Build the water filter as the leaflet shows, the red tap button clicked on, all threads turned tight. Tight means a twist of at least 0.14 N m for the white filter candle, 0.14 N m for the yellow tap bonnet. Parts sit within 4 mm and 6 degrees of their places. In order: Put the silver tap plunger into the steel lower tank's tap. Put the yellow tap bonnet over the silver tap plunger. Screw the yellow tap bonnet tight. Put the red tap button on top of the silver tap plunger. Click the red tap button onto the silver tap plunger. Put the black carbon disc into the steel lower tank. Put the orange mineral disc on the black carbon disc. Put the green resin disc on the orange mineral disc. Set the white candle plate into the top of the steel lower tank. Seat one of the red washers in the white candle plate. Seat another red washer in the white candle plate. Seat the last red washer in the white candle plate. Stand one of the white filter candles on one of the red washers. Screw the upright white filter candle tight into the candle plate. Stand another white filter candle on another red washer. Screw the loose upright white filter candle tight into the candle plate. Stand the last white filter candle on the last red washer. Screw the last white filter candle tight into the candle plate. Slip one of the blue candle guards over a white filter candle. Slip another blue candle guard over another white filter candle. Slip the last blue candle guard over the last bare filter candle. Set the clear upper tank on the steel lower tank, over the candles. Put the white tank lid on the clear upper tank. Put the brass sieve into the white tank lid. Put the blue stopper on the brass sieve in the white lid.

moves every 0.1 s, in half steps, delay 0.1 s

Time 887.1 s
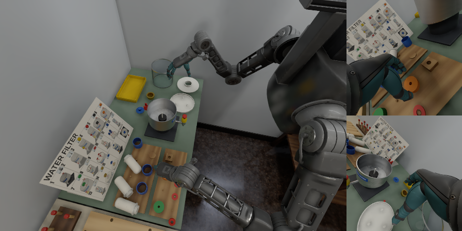C556 R514652421501600500401501484096t515488623i521606624m504606625r487607622e600665441 L498704301501600500588499453064t515493624i524414625m506414625r490460566e594651240

L506520502502498501500
L506534502
L504542501
L500534500
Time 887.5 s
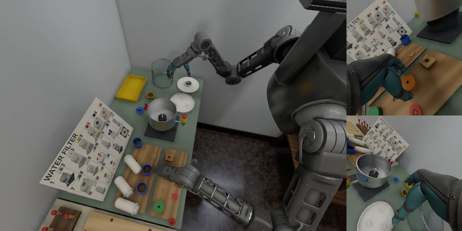C556 R514652421501600500401501484096t515488623i521606624m504606625r487607622e600665441 L499710302500600501589500454064t515493624i524414625m506414625r490460566e596653242

L500520500
L500508500
hold
hold
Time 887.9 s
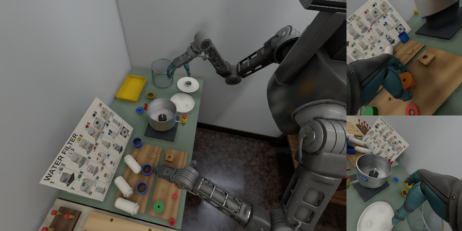C556 R514652421501600500401501484096t515488623i521606624m504606625r487607622e600665441 L499713302500600501589500454064t515493624i524414625m506414625r490460566e596654242

Lt500493500i500506500m500506500
Lt500487500i500512500m500512500
Lt500488500i500512500m500512500
Lt500499500i499501500m500501500
Lt500496499i499500499m500501499r500500499
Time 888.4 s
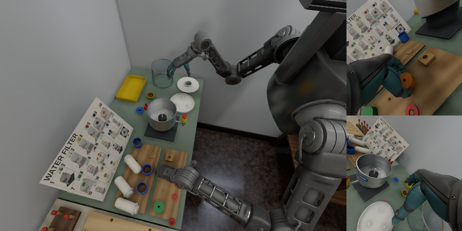C556 R514652421501600500401501484096t515488623i521606624m504606625r487607622e600665441 L498713302500600501589500454045t515483624i524424626m506423626r490460566e596654242

Lt501490498i499503499m500504498r500500497
Lt501485498i500507499m500508498
Lt501488498r500500497
Lt500488498i500508499m500508498r500500497
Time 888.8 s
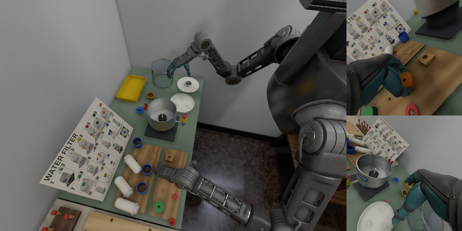C556 R514652421501600500401501484096t515488623i521606624m504606625r487607622e600665441 L499713302500600501589500454042t515481624i524425625m507423625r490460563e596654242

Lt500487498
Li499507499r500500497
L500496500t501487498m499508499
L500476500r500499497
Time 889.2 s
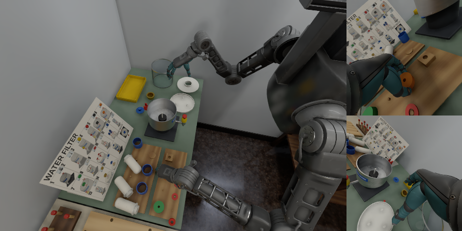C556 R514652421501600500401501484096t515488623i521606624m504606625r487607622e600665441 L499713302500600501589500454042t515481624i524425625m507423625r490460560e596654242

L499452502
L498424510
L496406522r500499498
L494398538
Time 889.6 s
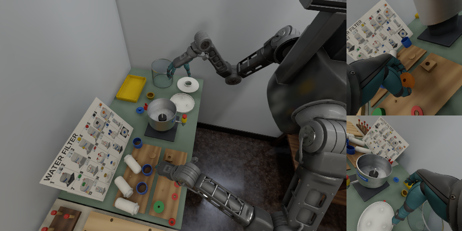C556 R514652421501600500401501484096t515488623i521606624m504606625r487607622e600665441 L498699304500600501589500454042t515481624i524425625m506424625r490458557e594651240

L494402554
L493410566501500498500
L492416576
L491424584
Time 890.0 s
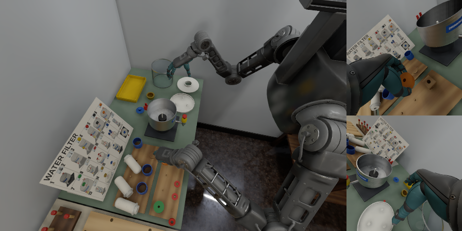C556 R514652421501600500401501484096t515488623i521606624m504606625r487607622e600665441 L497682314501600501589500454042t515481624i524425625m506424625r490458556e587652243

L490432591
L491442595
L491448600
L491456604
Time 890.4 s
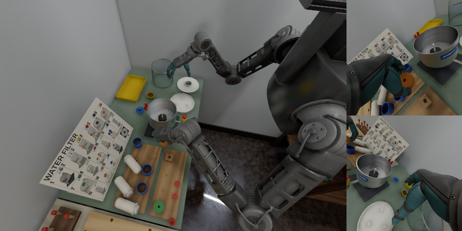C556 R514652421501600500401501484096t515488623i521606624m504606625r487607622e600665441 L495667336501600501589499454042t515481624i524425625m506424625r490458556e569655260

L490464608
L489476610
L490484612502500501500
L491500610
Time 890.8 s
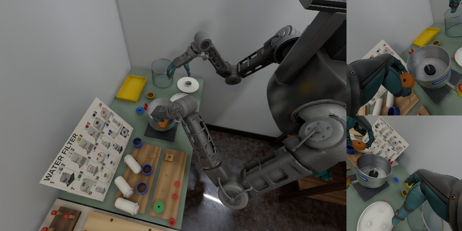C556 R514652421501600500401501484096t515488623i521606624m504606625r487607622e600665441 L493662355501600500589499454042t515481624i524425625m506424625r490458556e560655274

L491516606
L494536588
L496550565
L497552535
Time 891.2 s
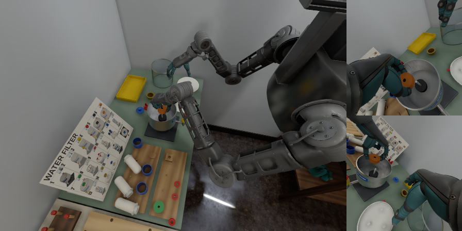C556 R514652421501600500401501484096t515488623i521606624m504606625r487607622e600665441 L491667377501600501589500454042t515481624i524425625m506424625r490458556e555655292

L499542514
L499524504
hold
L500500500
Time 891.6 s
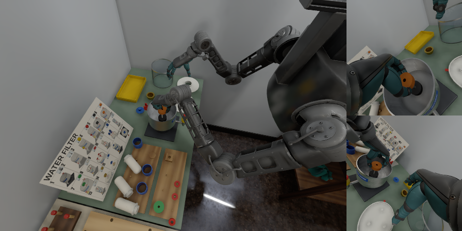C556 R514652421501600500401501484096t515488623i521606624m504606625r487607622e600665441 L491673379501600501589500454042t515481624i524425625m506424625r490458556e556656293

hold
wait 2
L498504499
L499508497
L499514497
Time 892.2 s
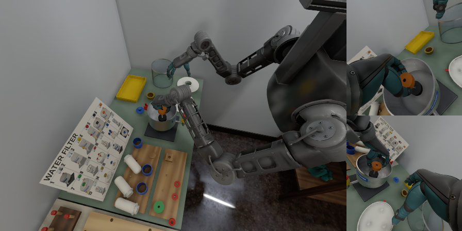C556 R514652421501600500401501484096t515488623i521606624m504606625r487607622e600665441 L491674379500600501589500454042t515481624i524425625m506424625r490458556e557656293

L500516500
L500518500
L500520500
L500530500499500502500
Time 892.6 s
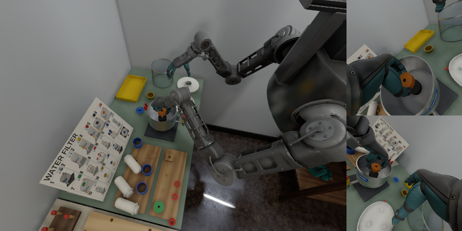C556 R514652421501600500401501484096t515488623i521606624m504606625r487607622e600665441 L491678378501600501589500454042t515481624i524425625m506424625r490458556e558657293

L500538500t500486498m501507498r500499500
L500542500
L500542500
L500530500
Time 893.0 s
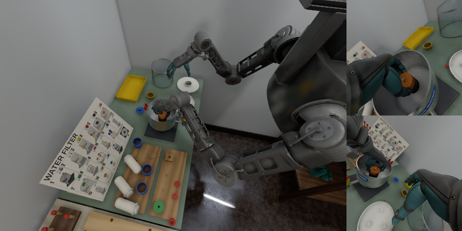C556 R514652421501600500401501484096t515488623i521606624m504606625r487607622e600665441 L491686378500600501589500454042t515481624i524426625m507424625r490457556e560659292

L500518500
hold
L500502500
hold
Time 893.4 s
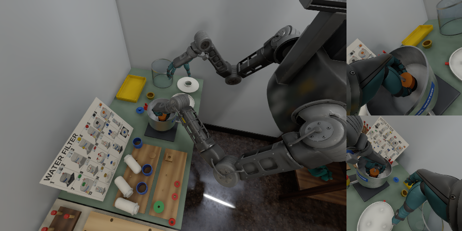C556 R514652421501600500401501484096t515488623i521606624m504606625r487607622e600665441 L491688378500600501589501454042t515481624i524426625m507424625r490457556e561660292

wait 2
Lt501490499i499505500m499505499
Lt500496500i500502500m500502500
Lt500501500i500499500m500499500
Lt500503500i500497500m501497500
Lt500505500i500495500m500495500
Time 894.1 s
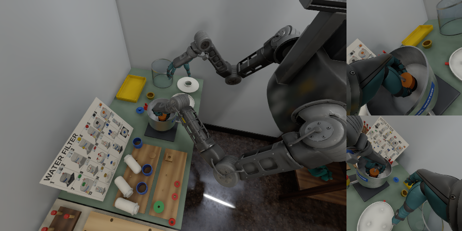C556 R514652421501600500401501484096t515488623i521606624m504606625r487607622e600665441 L491688378500600501589501454046t514484625i524424625m507422626r490457556e561660292

Lt500508500i500492500m500493500r500502504
Lt500505500i500495500m499496500r500501505
Li500497500r500501505
Lr500501506
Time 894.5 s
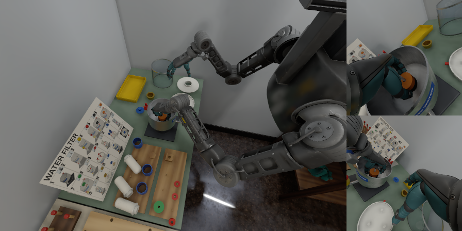C556 R514652421501600500401501484096t515488623i521606624m504606625r487607622e600665441 L491688378500600501589501454058t514490625i524417625m507416626r490458560e561660292

hold
Lr500501504
hold
hold
L500476500
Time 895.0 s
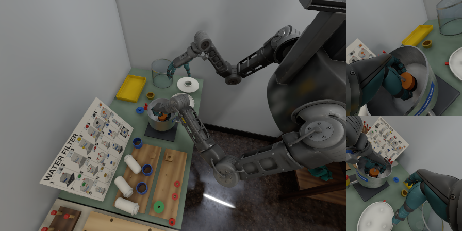C556 R514652421501600500401501484096t515488623i521606624m504606625r487607622e600665441 L491688378500600501589501454058t514490625i524417625m506416626r490460566e561660292

L500448500
L499418497
L498404489t501503500i500497500m500497500
L499408465
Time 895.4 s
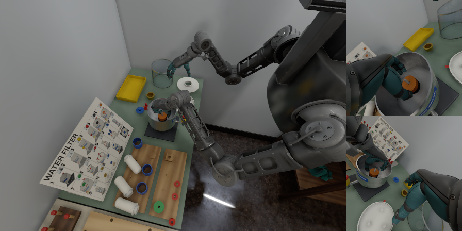C556 R514652421501600500401501484096t515488623i521606624m504606625r487607622e600665441 L491679378500600501589501454058t514490625i524417625m506416626r490460566e559658292

L496424438
L498450411t500501500e494488438
L500474397
L498496390
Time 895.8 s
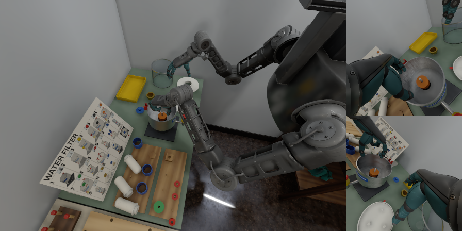C556 R514652421501600500401501484096t515488623i521606624m504606625r487607622e600665441 L490662364499600501589501454064t515493625i524414625m506414626r490460566e556655281

L498510390
L498518390499500497500
L500526390
L499530392
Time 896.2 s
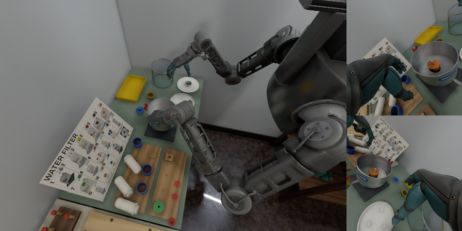C556 R514652421501600500401501484096t515488623i521606624m504606625r487607622e600665441 L490665341500600501589500454064t515493625i524414625m506414626r490460566e565654263

L499536392
L499538394
L498540396
L500542397
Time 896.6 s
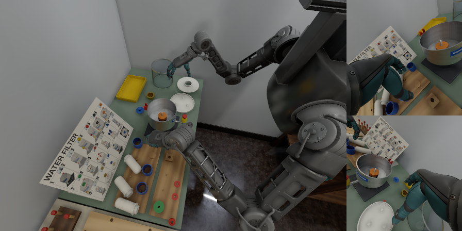C556 R514652421501600500401501484096t515488623i521606624m504606625r487607622e600665441 L490672319501600501589500454064t515493625i524414625m506414626r490460566e576651248

L500546397
L499548399
L499550399
L500550401
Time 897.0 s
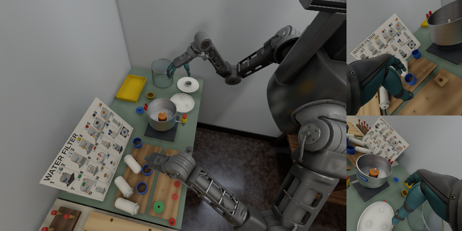C556 R514652421501600500401501484096t515488623i521606624m504606625r487607622e600665441 L490681298501600501589500454064t515493625i524414625m506414626r490460566e587646237

L500554401
L499558403
L500558408
L500556418
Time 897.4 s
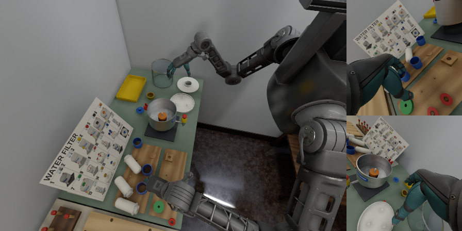C556 R514652421501600500401501484096t515488623i521606624m504606625r487607622e600665441 L490693278501600501589500454064t515493625i524414625m506414626r490460566e594642232

L499552431
L499544452
L500534472
L500520489
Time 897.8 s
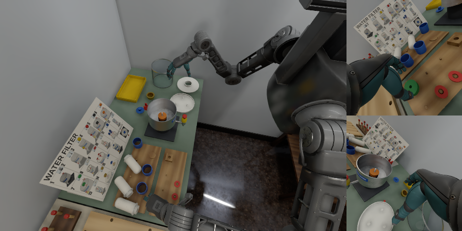C556 R514652421501600500401501484096t515488623i521606624m504606625r487607622e600665441 L490702266501600501589500454064t515493625i524414625m506414626r490460566e596642231

hold
hold
hold
L502508501498502499500
L503518503
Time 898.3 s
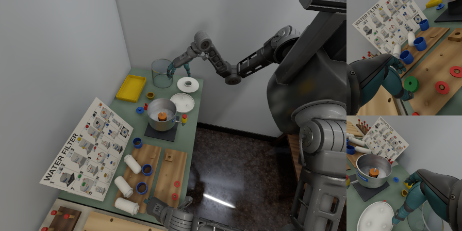C556 R514652421501600500401501484096t515488623i521606624m504606625r487607622e600665441 L490704265501600501589500454064t515493625i524414625m506414626r490460566e596643232

L503534503
L502542501
L502534501
L500518500
